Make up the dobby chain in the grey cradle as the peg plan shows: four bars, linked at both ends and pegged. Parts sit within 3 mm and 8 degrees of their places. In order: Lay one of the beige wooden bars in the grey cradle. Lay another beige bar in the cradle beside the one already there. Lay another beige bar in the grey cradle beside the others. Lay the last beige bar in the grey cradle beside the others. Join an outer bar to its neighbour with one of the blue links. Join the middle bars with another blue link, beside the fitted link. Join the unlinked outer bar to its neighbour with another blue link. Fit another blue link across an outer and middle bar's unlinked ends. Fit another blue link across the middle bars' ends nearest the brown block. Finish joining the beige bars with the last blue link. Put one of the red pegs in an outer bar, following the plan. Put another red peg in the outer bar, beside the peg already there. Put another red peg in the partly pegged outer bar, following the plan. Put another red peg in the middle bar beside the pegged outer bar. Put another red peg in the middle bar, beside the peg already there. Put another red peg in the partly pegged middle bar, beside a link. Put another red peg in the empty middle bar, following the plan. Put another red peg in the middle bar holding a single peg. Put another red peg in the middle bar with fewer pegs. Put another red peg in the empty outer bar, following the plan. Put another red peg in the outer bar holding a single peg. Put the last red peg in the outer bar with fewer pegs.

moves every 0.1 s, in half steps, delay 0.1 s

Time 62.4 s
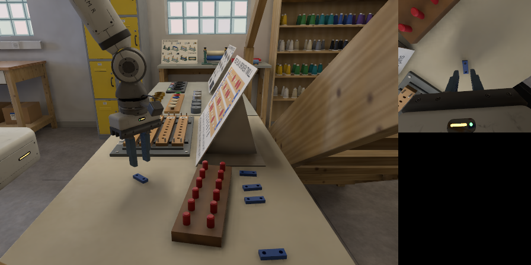C521 R465575399500600500432501426027e413438391

R499510502
hold
hold
hold
hold
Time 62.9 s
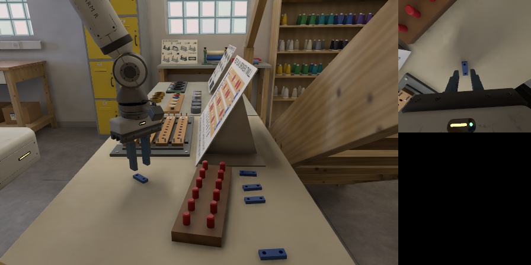C521 R464577399500600500432500426027e416439392

hold
R498514499
R497528500
R497534500
R497530500
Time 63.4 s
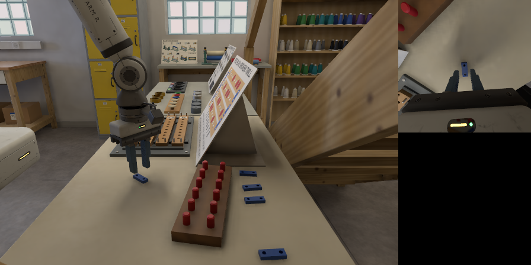C521 R464580399500600500432500426027e418441392

R497524500
R499520502
R500512500
hold
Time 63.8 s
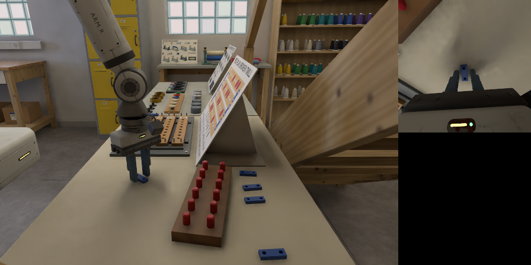C521 R464586400500600500433500426027e422444393

hold
R500500500500500500473
hold
hold
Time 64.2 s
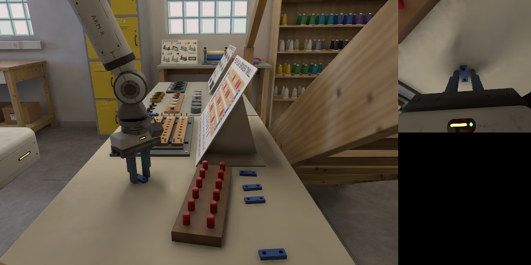C521 R464586399500600500432500426027e422444393

hold
hold
hold
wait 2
R500474503
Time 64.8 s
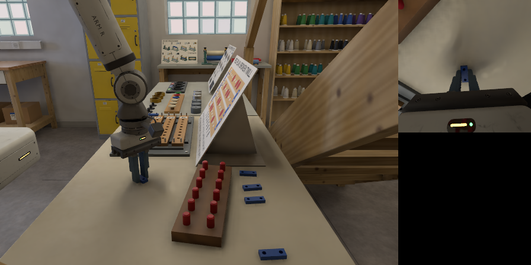C521 R464586399500600500433500426015e422444393

R500446510500498500500
R500426533501494498500
R501426561500490500500
R502446590500484500500
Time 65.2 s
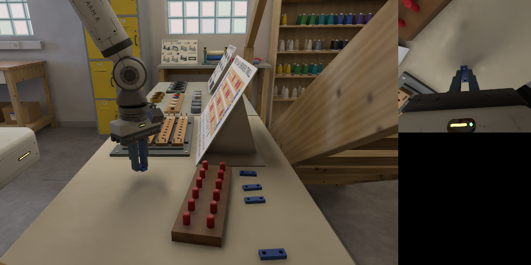C521 R464577402500600500434500425015e415439393

R502470607500480500500
R504488614502480501500
R505498616502480501500
R505502616502478501500
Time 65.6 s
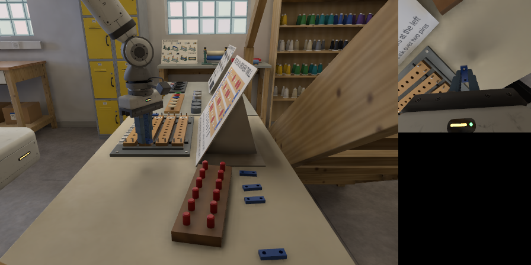C521 R465569423500600499444500417015e410437402

R502502617500478500500
R505500616501480498500
R503500615503480500500
R503500615502478501500
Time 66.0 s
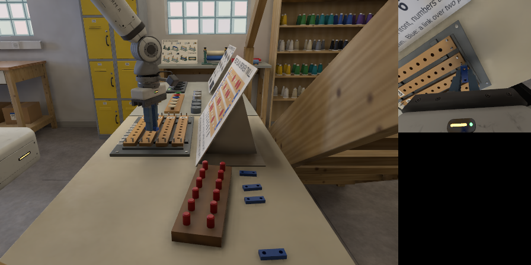C521 R466569448500600499457499410015e411442415

R505500616502478501500
R505500616501480498500
R503500615501480498500
R503498615500480500500
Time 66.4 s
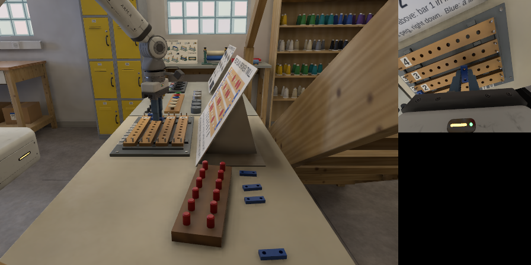C521 R467569472500600499472500404015e412449427

R503500615502478501500
R505500616502478501500
R504502614503480500500
R503506602501482498500
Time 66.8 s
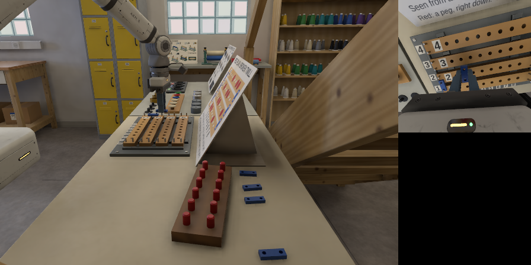C521 R467569497500600499487499401015e413460440

R502510584501486498500
R501514551500490500500
R501518518
R500514503
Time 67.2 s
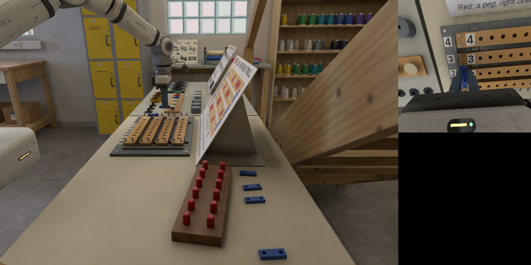C521 R468571514500600499498499400015e414472450

R500508500
hold
hold
hold
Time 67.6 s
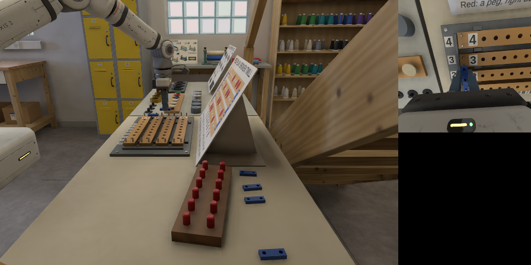C521 R468574515500600499498499400015e415473451

hold
R500500500
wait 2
R500502500
R500506500
R500508500
R499510502
R498510499
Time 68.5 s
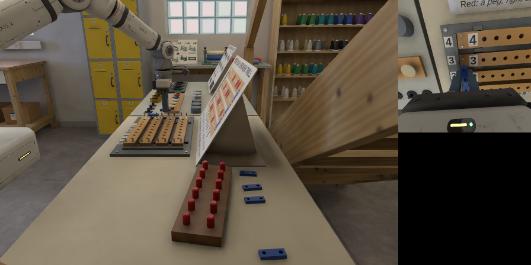C521 R468575515500600499498499400015e415474451

R498510499
R500510500
R500510500
R500510500
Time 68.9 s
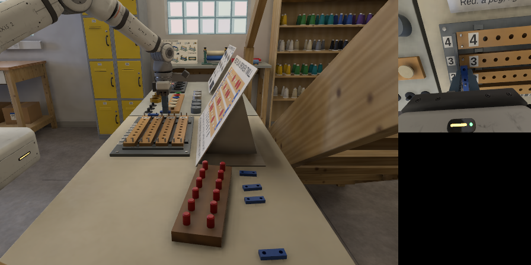C521 R468577515500600499498499400015e415475451

R500510500
R500510500
R500510500
R500506500
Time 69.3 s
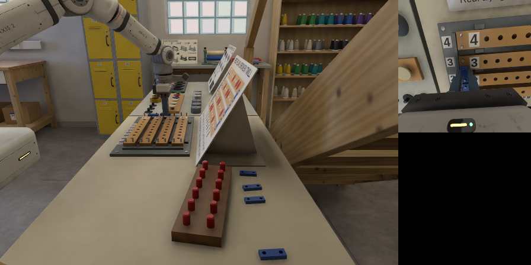C521 R468579515500600499498499400015e416476452

hold
hold
R500502500500500500514
R500502500500500500507
hold
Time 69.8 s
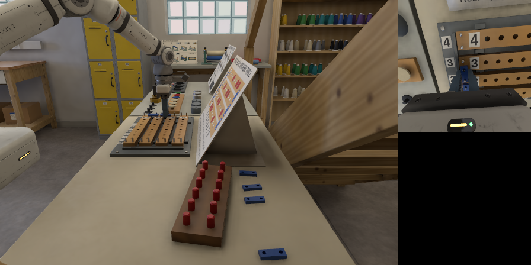C521 R468580515500600499498499400015e416476452

hold
hold
hold
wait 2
R500476497
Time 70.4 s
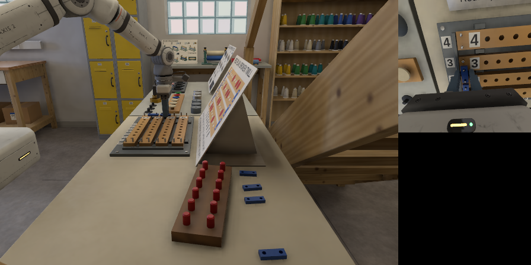C521 R468580515500600499498499400022e416476452

R501452488
R512448454
R521464416500498500505
R528480393
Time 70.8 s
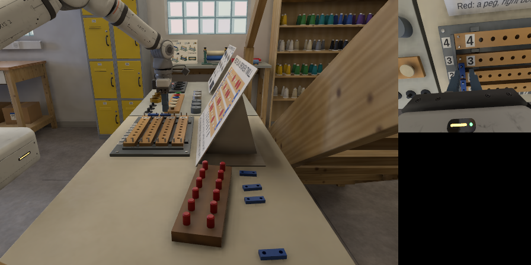C521 R469573511500600500498500400022e415471448

R529490389500496500500
R529498389500496500500
R529500389
R530500387500498500500
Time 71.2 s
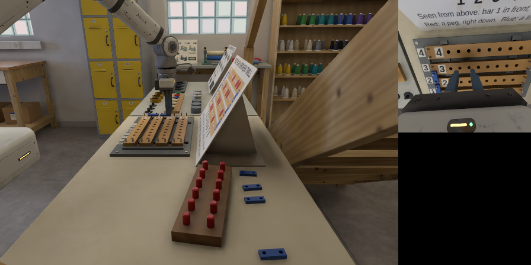C521 R475570488500600500501500400027e417459436

R529500389498496499500
R529500389498496499500
R529498389
R530498387499498502500
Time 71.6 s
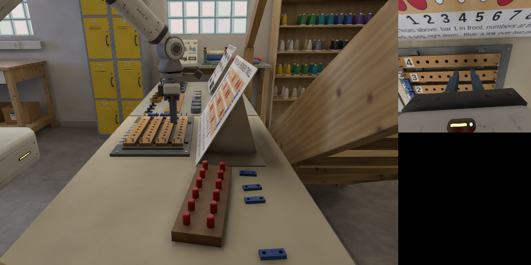C521 R481570465500600500503500400027e420453424

R530500387499496502500
R529500389
R529500389498496499500
R529500389
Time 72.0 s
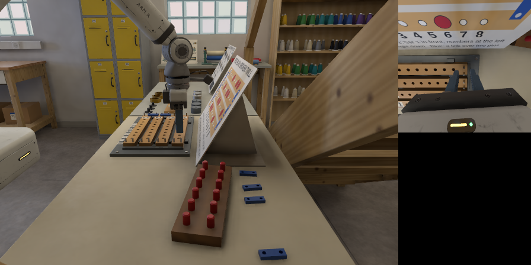C521 R487570441500600501505501400027e423450412

R532500389498498499500
R533500390498498499500
R536498392500496500500
R548498396500496500500
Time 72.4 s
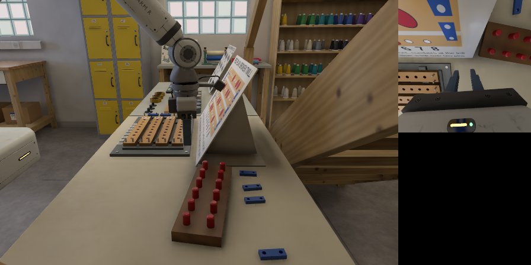C521 R494570417500600500507500400027e426449400

R561500403498496499500
R575502417
R587500431498496499500
R600502450
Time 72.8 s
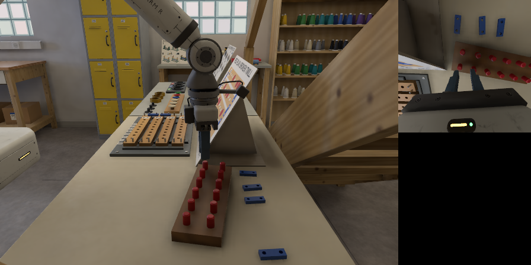C521 R506570397500600500510500400027e433454390

R605506467500498500500
R594516478500498500500
R574526481498498499500
R543528490498498499500
